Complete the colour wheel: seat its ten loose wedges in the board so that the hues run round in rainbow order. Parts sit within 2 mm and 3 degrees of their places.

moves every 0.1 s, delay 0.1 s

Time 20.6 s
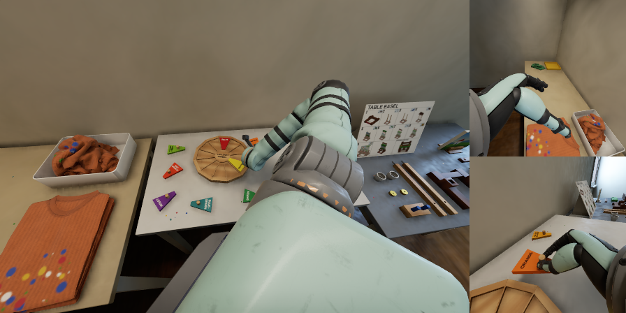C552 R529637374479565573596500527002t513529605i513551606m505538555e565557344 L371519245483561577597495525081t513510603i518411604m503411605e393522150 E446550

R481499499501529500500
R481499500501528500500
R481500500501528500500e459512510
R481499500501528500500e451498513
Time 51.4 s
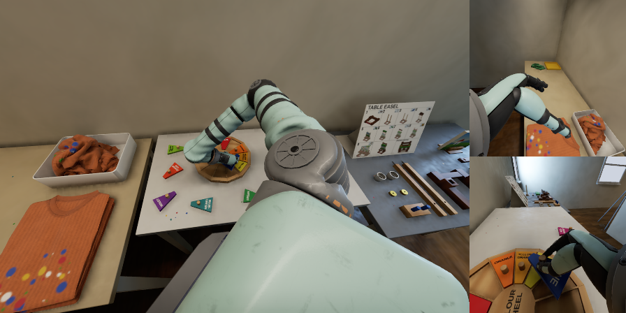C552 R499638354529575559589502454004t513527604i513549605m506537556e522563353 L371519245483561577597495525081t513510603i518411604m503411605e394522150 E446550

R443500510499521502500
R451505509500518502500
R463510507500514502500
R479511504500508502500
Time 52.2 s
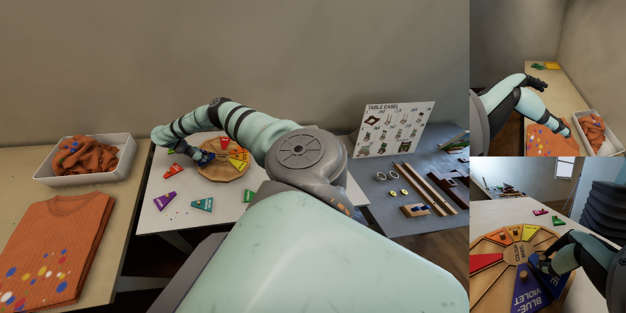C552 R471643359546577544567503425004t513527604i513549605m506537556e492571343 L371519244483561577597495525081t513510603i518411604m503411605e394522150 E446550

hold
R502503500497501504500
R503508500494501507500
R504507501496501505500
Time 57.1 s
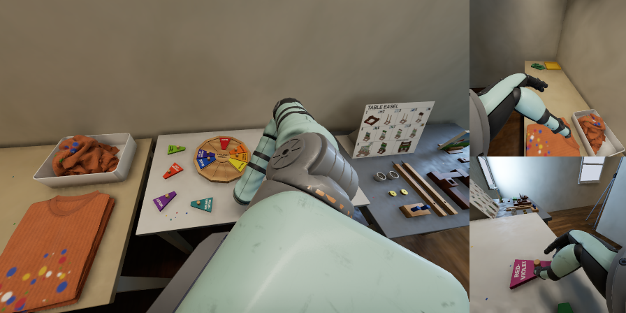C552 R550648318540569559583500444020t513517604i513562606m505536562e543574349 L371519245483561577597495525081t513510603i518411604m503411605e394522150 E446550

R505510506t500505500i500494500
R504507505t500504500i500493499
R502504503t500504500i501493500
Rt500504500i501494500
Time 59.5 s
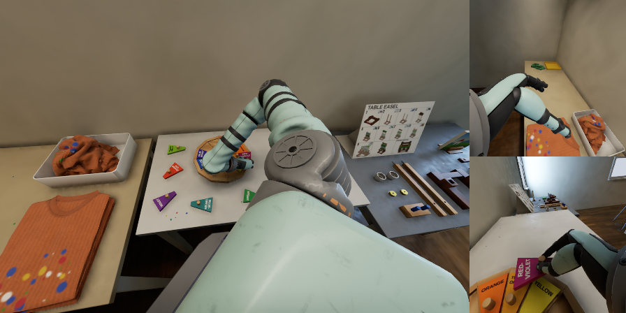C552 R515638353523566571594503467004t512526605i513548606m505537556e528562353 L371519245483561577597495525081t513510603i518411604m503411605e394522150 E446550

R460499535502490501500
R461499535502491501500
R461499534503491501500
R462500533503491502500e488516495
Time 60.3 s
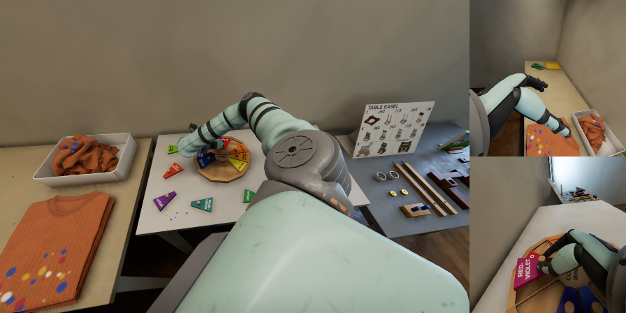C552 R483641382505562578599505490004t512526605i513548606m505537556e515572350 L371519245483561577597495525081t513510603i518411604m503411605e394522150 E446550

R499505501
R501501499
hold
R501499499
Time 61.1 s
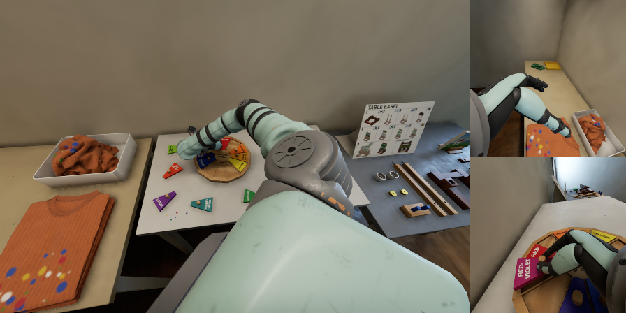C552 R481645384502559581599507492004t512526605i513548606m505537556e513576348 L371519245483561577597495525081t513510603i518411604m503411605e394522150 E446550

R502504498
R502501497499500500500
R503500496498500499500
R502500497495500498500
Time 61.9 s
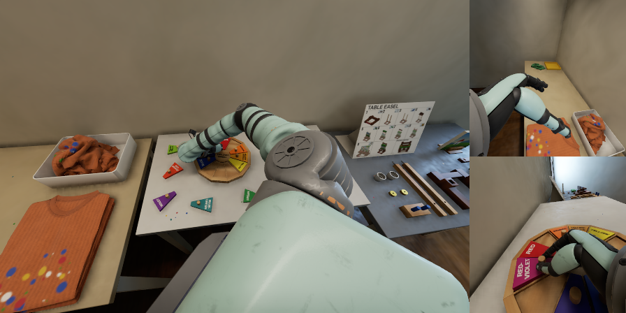C552 R482648383506562578599503490004t513526605i513548606m505537556e512578347 L371519245483561577597495525081t513510603i518411604m503411605e394522150 E446550

R501499500499500500500
hold
hold
R500499500499500500500t501506499i501494498m500500499
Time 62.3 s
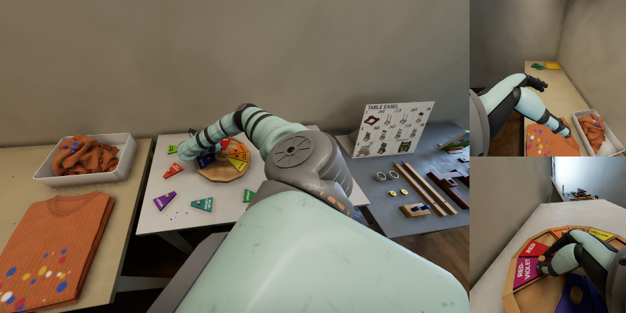C552 R481649383506565576599502490004t513526605i513548606m505537556e512578347 L371519245483561577597495525081t513510603i518411604m503411605e394522150 E446550

Rt500502500i500498500m500500499
R501499500499500500500t500499500i500501500m500500501
R501499500499500500500t500499500m500500501
R501499500498500500500t500498500i500502500
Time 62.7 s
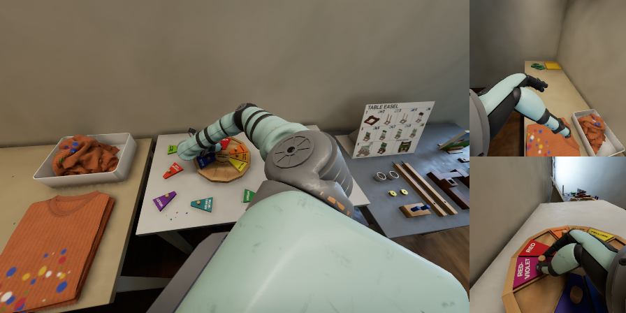C552 R481649383507566575599502490006t513525605i513549606m505537556e512578347 L371519245483561577597495525081t513510603i518411604m503411605e394522150 E446550

Rt500498500i500502500
R501498499499500500500t500494499i499507499m500500501
R501496499499500500500t500490500i499512499m500500502
R501489500t500492500m500501503
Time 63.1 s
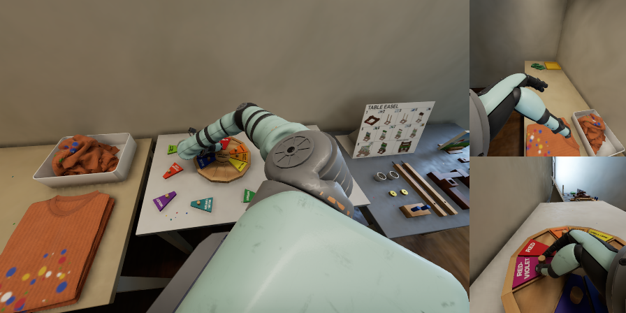C552 R481649383507567574599501490011t513521604i513553606m505537557e512578347 L371519245483561577597495525081t513510603i518411604m503411605e394522150 E446550

R500483499t500497500m500501503
R494481494499497500500t500501500i500502500m500500502
R487482487499492500500m500500502
R477488478499487500500
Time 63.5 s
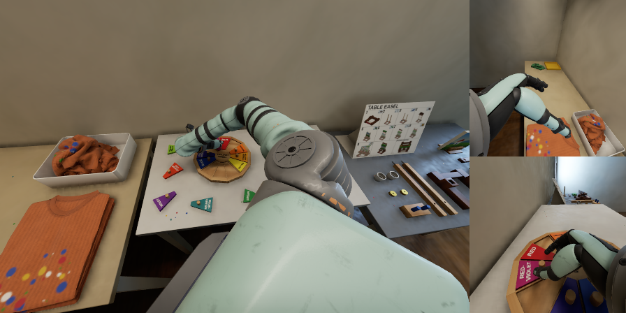C552 R479642381504568573600501494021t513516605i512562605m505537560e513574349 L371519245483561577597495525081t513510603i518411604m503411605e394522150 E446550

R467494470498482500500
R461498464497478499500m500500501
R458499462498477499500
R457499462498477499500
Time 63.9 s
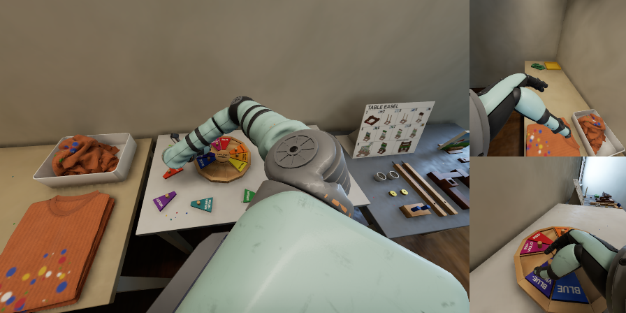C552 R463640368484571569597501523020t513517605i512562605m505537561e508573348 L371519245483561577597495525081t513510603i518411604m503411605e394522150 E446550

R458498462497476499500m500499501
R458498462497476499500
R459501464498477499500
R465507469498480499500
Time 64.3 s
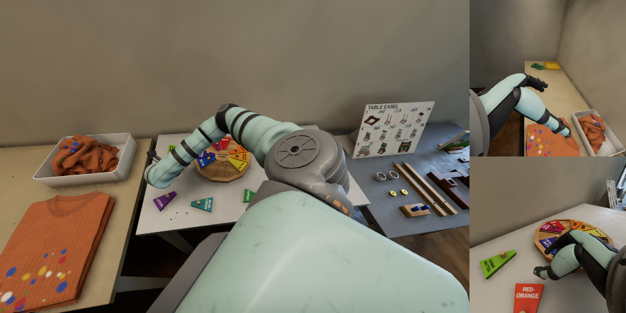C552 R443641351462574556583500555020t513517605i512562605m505536562e498577343 L371519245483561577597495525081t513510603i518411604m503411605e394522150 E446550

R473513476499484499500
R484515485499490499500
R494513493499495500500
R499507498
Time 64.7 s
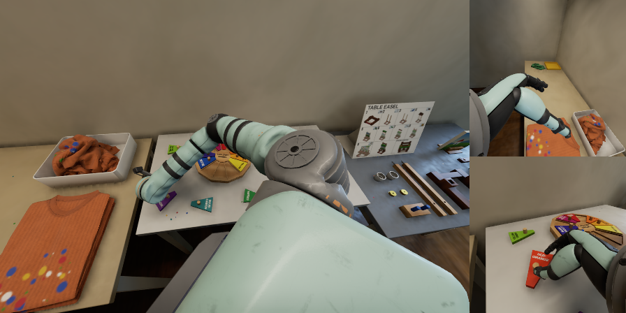C552 R432647341454575546570500571020t513517605i512562605m505536562e491581338 L371519245483561577597495525081t513510603i518411604m503411605e394522150 E446550

hold
hold
hold
R499505503t500503500i500497500
R496510506t500506500i500494500
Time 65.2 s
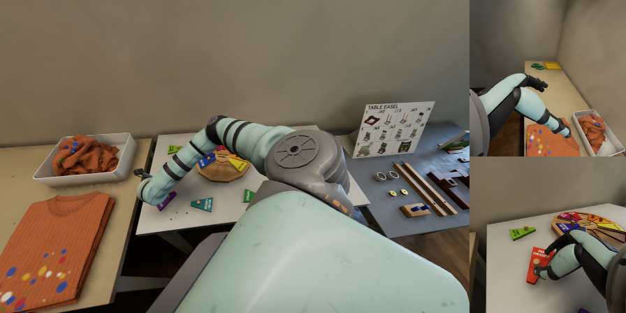C552 R432648341453575546570500572020t513517605i512562605m505536562e491582337 L371519245483561577597495525081t513510603i518411604m503411605e394522150 E446550

R495510505
R497507504t500505500i500494500
R499503503t500505500i500494500
Rt500504500i501494500
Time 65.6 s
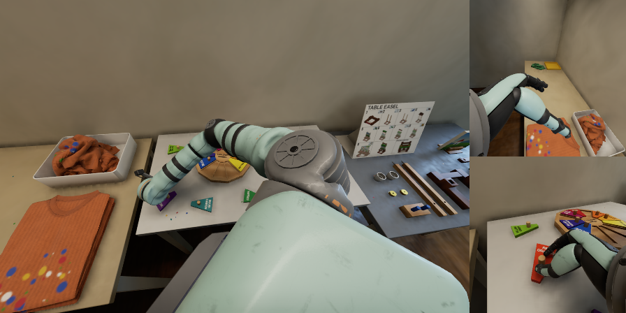C552 R430652344453575546570500572011t513523605i513556606m505536562e490584335 L371519245483561577597495525081t513510603i518411604m503411605e394522150 E446550

Rt500505500i501494500
Rt500505500i501494500
Rt500501499i500498499
Rt500505498i501494498m500500499
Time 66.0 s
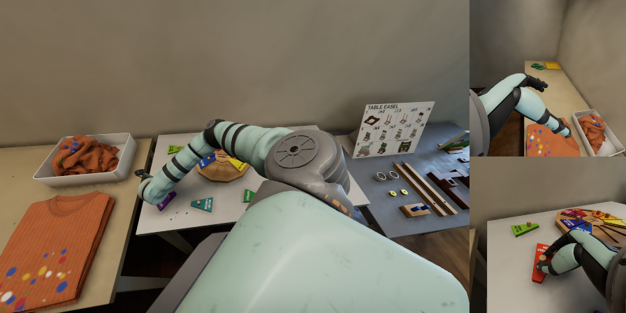C552 R430653344453575546570500572004t513527605i513550606m505536562e489584335 L371519245483561577597495525081t513510603i518411604m503411605e394522150 E446550

Rt500507497i501493497m500500497
R501497499
R501486499m500500497
R503475501t501506499m500500497
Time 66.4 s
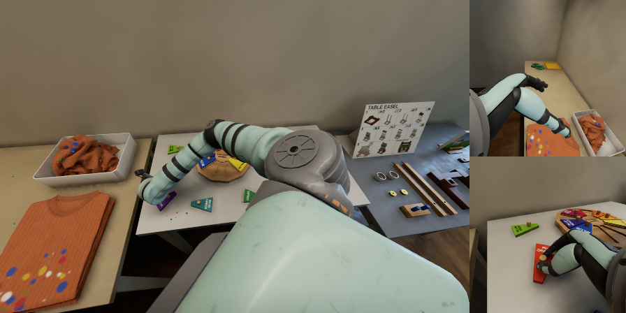C552 R430653344453575546570500572003t513527604i513549605m505536560e489584335 L371519245483561577597495525081t513510603i518411604m503411605e394522150 E446550

R509467505501500500500
R518466509501500499500
R530477517501499499500t501507498m500500498
R542490524502498499500
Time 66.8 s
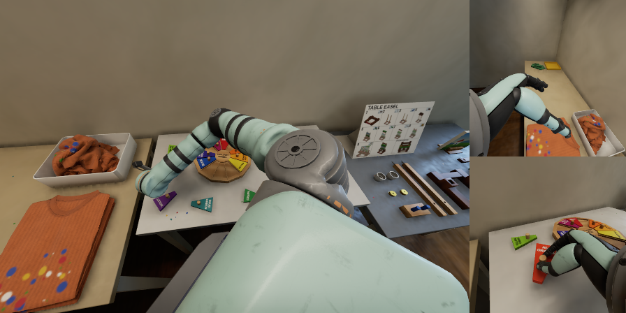C552 R434640346453575546569499572003t513527605i513549605m505537557e494577341 L371519245483561577597495525081t513510603i518411604m503411605e394522150 E446550

R551497528502499498500
R554499530502499498500
R555499530502498498500
R555499530503498498500
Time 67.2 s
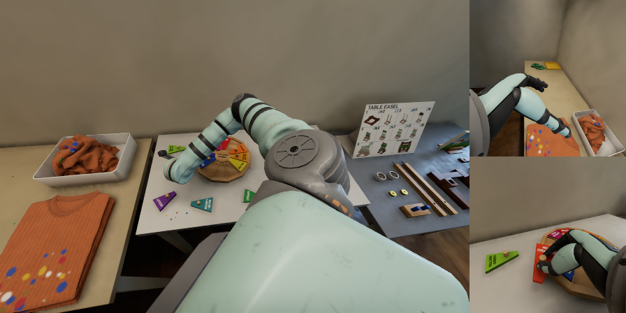C552 R454638357453575547567496574003t513528604i513550605m506537556e512570350 L371519245483561577597495525081t513510603i518411604m503411605e394522150 E446550

R554499529503499498500
R554499529502499498500
R553499530502498498500
R552500528503498498500
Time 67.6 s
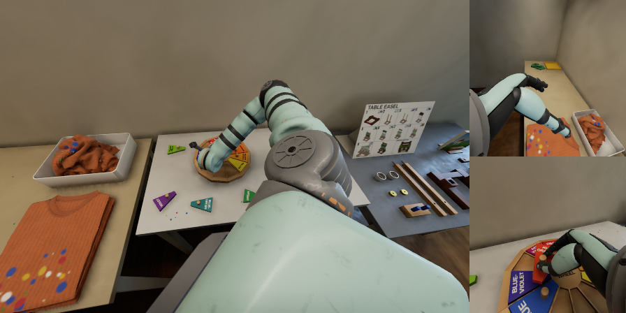C552 R478638371454575548565492575003t513528604i513550605m506537556e533561353 L371519245483561577597495525081t513510603i518411604m503411605e394522150 E446550

R545504524
R535509519501499499500
R522511511
R510509504501500500500
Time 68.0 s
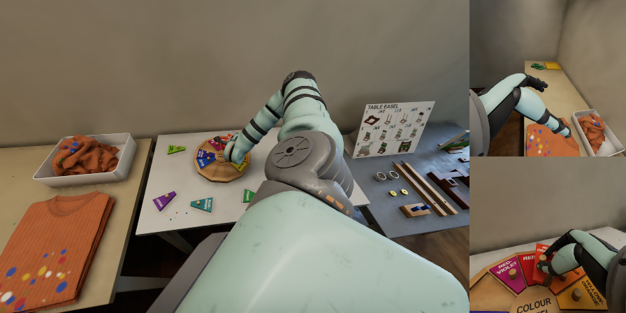C552 R497640382454574549563489577003t513528604i513550605m506537556e546555352 L371519245483561577597495525081t513510603i518411604m503411605e393522150 E446550

R503504501
hold
R501499499
hold
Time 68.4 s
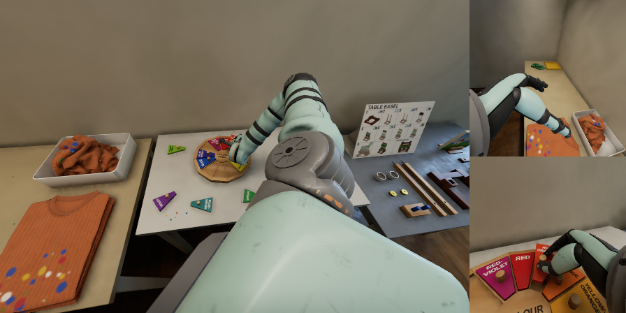C552 R500643383454574549563488577003t513528604i513550605m506537556e546556351 L371519245483561577597495525081t513510603i518411604m503411605e394522150 E446550

R500499499
R499503498501503499500
R499508498502505498500
R500507499502504499500
R500504498
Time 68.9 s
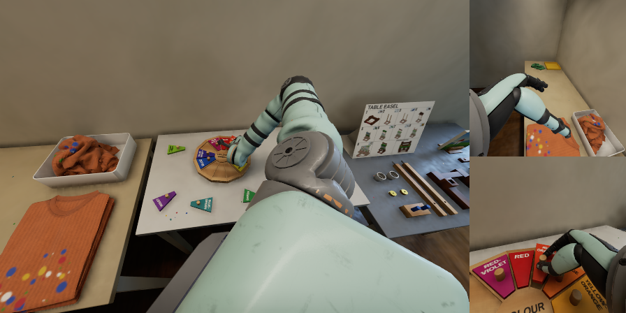C552 R499646383457574552565486574003t513528604i513550605m506537556e544559352 L371519245483561577597495525081t513510603i518411604m503411605e393522150 E446550

R499501496
R498500495498500501500
R500500497495500503500
R501501500494500505500
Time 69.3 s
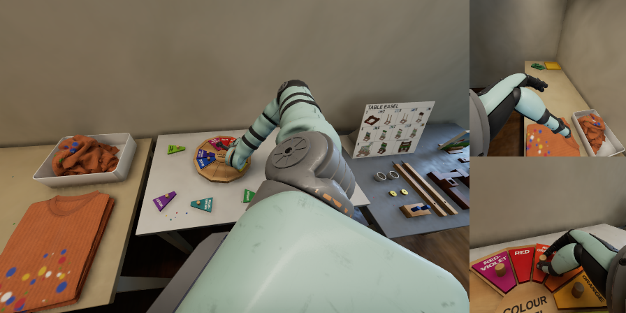C552 R499647382457574552567487573003t513528604i513550605m506537556e543561352 L371519245483561577597495525081t513510603i518411604m503411605e394522150 E446550

R501502501494500505500
R502501501494500504500
R501500500
hold
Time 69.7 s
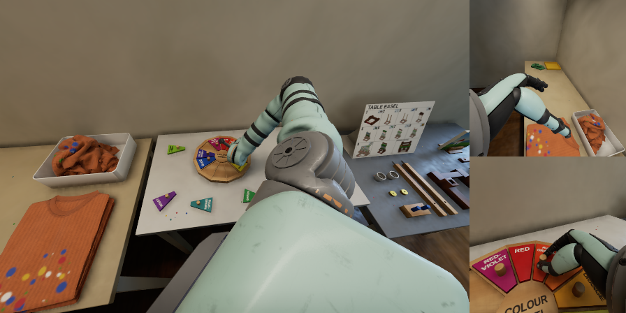C552 R499649382452575546567498574003t513528604i513550605m506537556e545558352 L371519245483561577597495525081t513510603i518411604m503411605e394522150 E446550

hold
hold
R501498499499500500500t501504499i501495499
R501498500499500499500t500501500i500498500
R501499500499500499500t500499500i500501500
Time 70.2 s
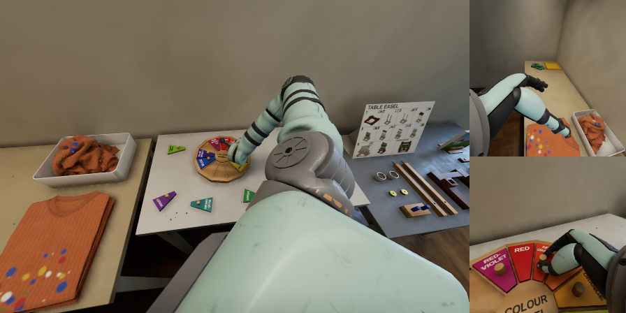C552 R499649382452576544567499574003t513528604i513550605m506537556e545558352 L371519245483561577597495525081t513510603i518411604m503411605e394522150 E446550

R500499499499500499500t500499500
R500498499t500498500i500502500
R500498500499500499500t500498500i500503500
R500498500t500494500i500506500m500500501
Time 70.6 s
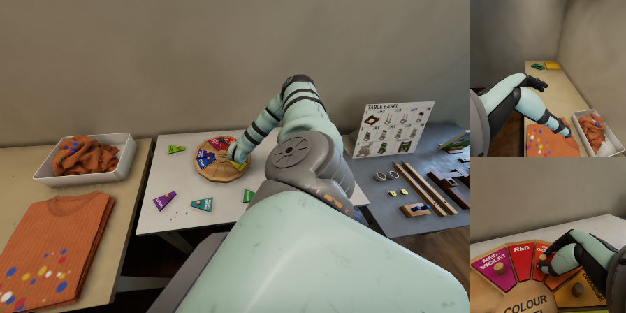C552 R499649382453577543567499574006t513526604i513552606m506537556e545558352 L371519245483561577597495525081t513510603i518411604m503411605e394522150 E446550

R501496499499500499500t500491500i500509500m500500504
R501489499t500493500
R500483498500499500500i499504500m500500505
R497480491501496500500
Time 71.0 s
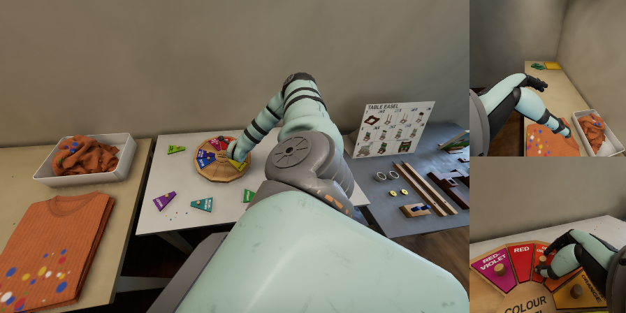C552 R499647382454578542567499574017t513519604i513560606m506536559e546556352 L371519245483561577597495525081t513510603i518411604m503411605e394522150 E446550

R494481482501492501500
R490489469501485502500
R486496458501479502500
R482499450501475503500m500500501
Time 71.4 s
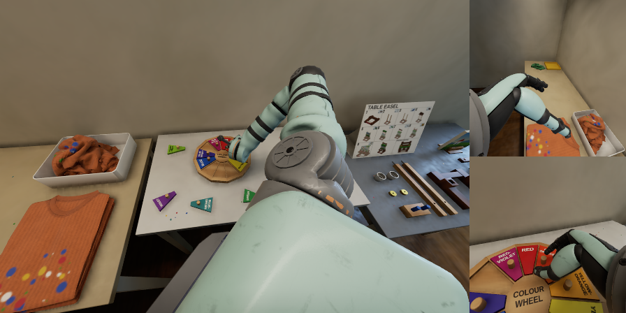C552 R496640374448577537557499582019t513518604i512561606m506536562e549552351 L371519245483561577597495525081t513510603i518411604m503411605e394522150 E446550

R481499447501473503500
R480499445500473503500
R480500445500473503500
R479500445500472504500e490510503
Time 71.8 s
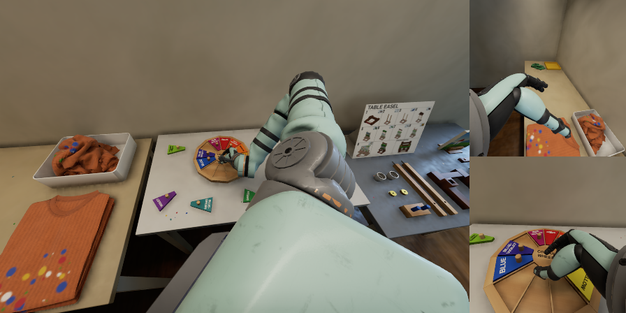C552 R487640351436575515522499598019t513517604i512561606m506536562e550556351 L371519245483561577597495525081t513510603i518411604m503411605e393522150 E446550

R479500445499472504500
R479500445499472503500
R479502447499473503500
R482508455499477503500
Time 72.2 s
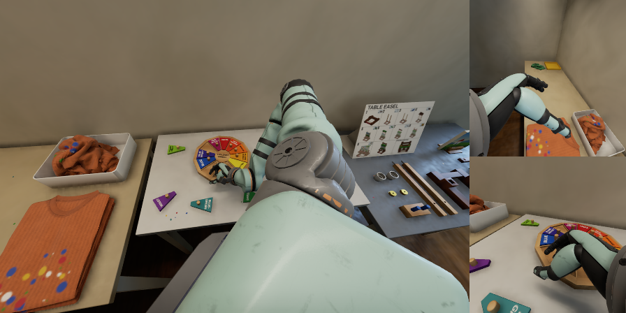C552 R478641327432572487481499598019t513517604i512561606m506536562e544561352 L371519245483561577597495525081t513510603i518411604m503411605e394522150 E446550

R486514464499481502500
R492515477499488501500
R497513489499494500500
R499507496
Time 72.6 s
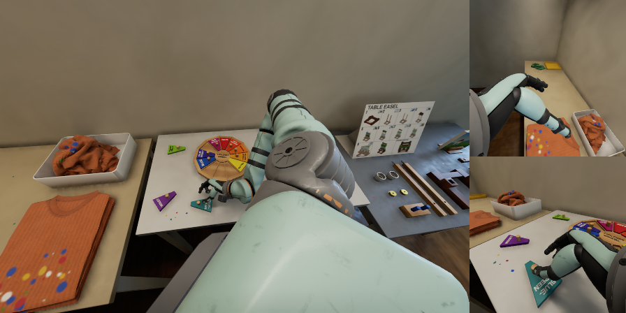C552 R471646311436570468455499589019t513517604i512561606m506536562e537569351 L371519245483561577597495525081t513510603i518411604m503411605e394522150 E446550

hold
hold
R497505498t499502500i500496500
R494511496t499505500i500493500
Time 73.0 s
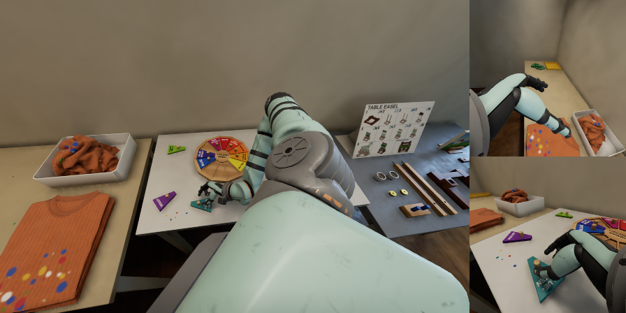C552 R471648310437570466453500588019t513517604i512561606m506536562e536570351 L371519245483561577597495525081t513510603i518411604m503411605e394522150 E446550

R494511495t500505500
R495507496t500504500i500493499
R498503498t500504500i501493500
Rt500504500i501494500
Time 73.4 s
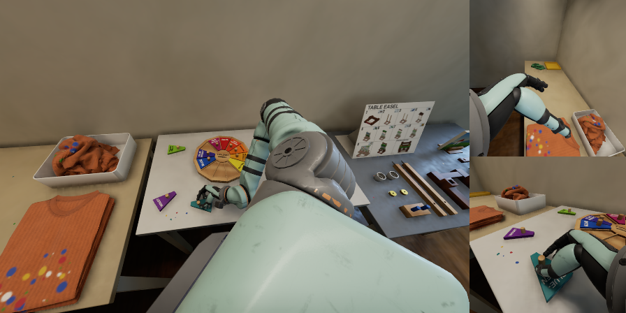C552 R468653308436570466453500588011t513522604i513554606m506536562e533575350 L371519245483561577597495525081t513510603i518411604m503411605e394522150 E446550

Rt500504500i501495500
Rt500504500i501494500
Rt500501500i500497499
Rt501505498i501493497m500500498
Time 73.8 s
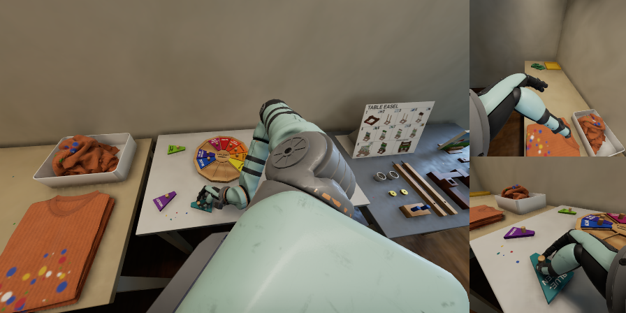C552 R468653308437570466453500588005t513525605i514549606m506536562e532576350 L371519245483561577597495525081t513510603i518411604m503411605e394522150 E446550

Rt501506498m500500497
R500497499t501509498i501493498
R500487500m500500497
R501475500500501500500t500508498m500500497
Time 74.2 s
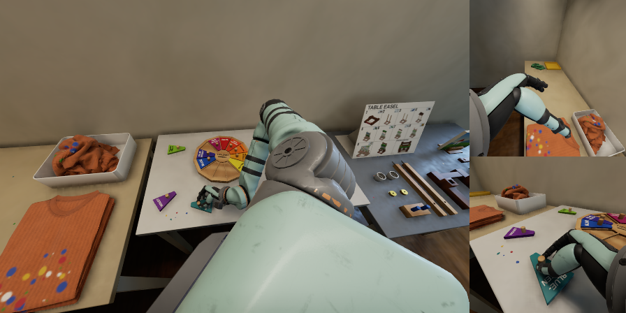C552 R468653308437570466453500588004t513525604i514548605m506536560e532575350 L371519245483561577597495525081t513510603i518411604m503411605e394522150 E446550

R502466502501504498500i501492498
R502463504502508496500t500507498m500500497
R502472508502514494500e498489503
R503484511503519491500e487499501
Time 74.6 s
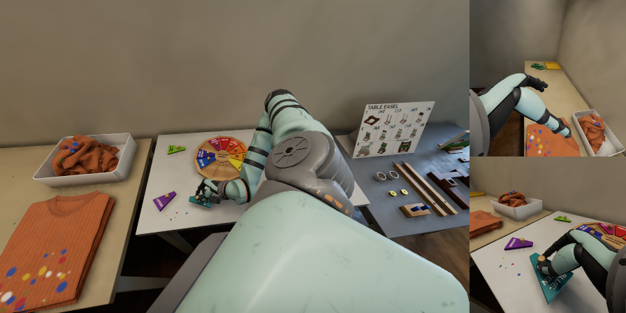C552 R468640310437572471459500591004t512526604i513548606m506537557e536567352 L371519245483561577597495525081t513510603i518411604m503411605e394522150 E446550

R503491514503523488500e485507499
R503493515502525487500e472503500
R504494515501525488500e469499501
R503494516500526489500e478503499
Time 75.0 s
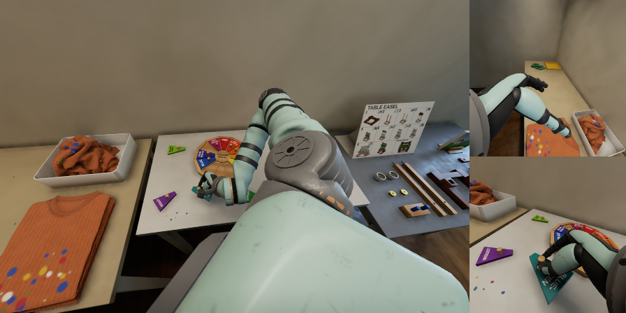C552 R470635316444583493491502600004t512526604i513548606m506537555e528568352 L371519245483561577597495525081t513510603i518411604m503411605e393522150 E446550

R503494517499526490500
R504495517498526492500
R504496516498526494500
R504497516498526496500
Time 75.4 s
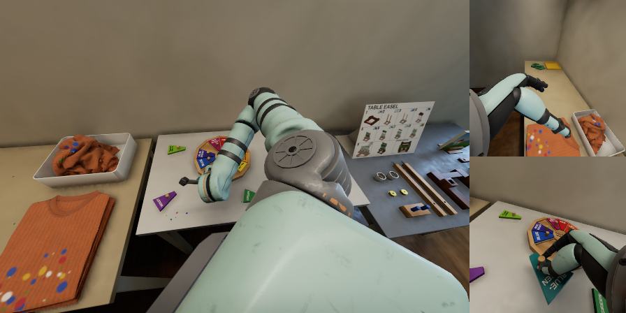C552 R472633324458590511530503596004t512526604i513548606m506537555e522568352 L371519245483561577597495525081t513510603i518411604m503411605e394522150 E446550

R504499517498526498500
R504499517499526500500
R505500517501526501500
R505501517502526502500
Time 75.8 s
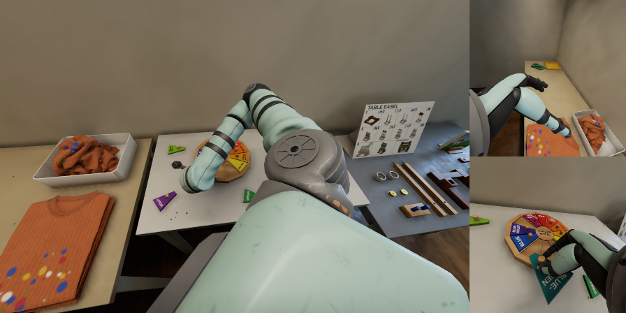C552 R474633332467592523564504577004t512526604i513548606m506537555e517565352 L371519245483561577597495525081t513510603i518411604m503411605e394522150 E446550

R505502516503525503500
R505503516505525504500
R504504516507526504500
R504504516508526503500
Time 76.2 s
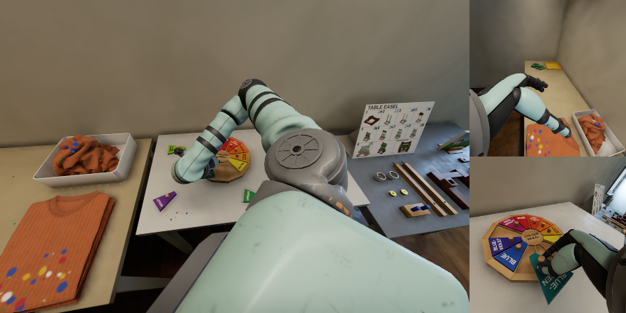C552 R476634340475589539589505546004t512526604i513548606m506537555e514562352 L371519245483561577597495525081t513510603i518411604m503411605e394522150 E446550

R503505516509525503500
R503506515510525503500
R503510513509522502500t502507498m500501499
R502514510507516501500
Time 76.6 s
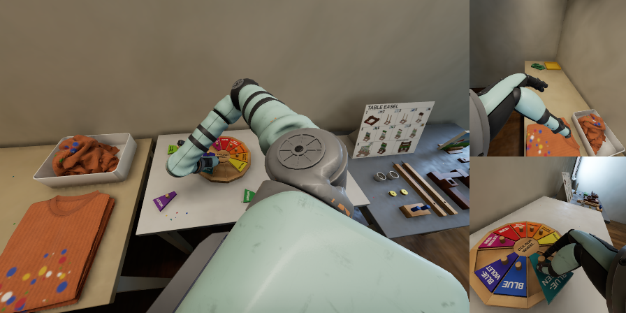C552 R477637348490581557599505509004t512526604i513548606m506537555e508562351 L371519245483561577597495525081t513510603i518411604m503411605e394522150 E446550

R502513506505510500500
R502510503502505500500
R501505501
R501501499
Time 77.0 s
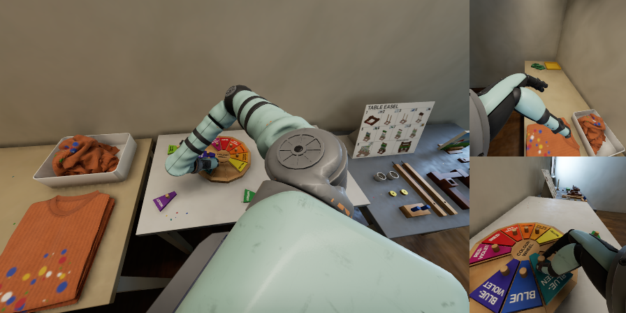C552 R478643352501577564599506492004t513526604i513547606m506538555e504566349 L371519245483561577597495525081t513510603i518411604m503411605e394522150 E446550

hold
hold
R502503500497500500500
R503507500495500500500
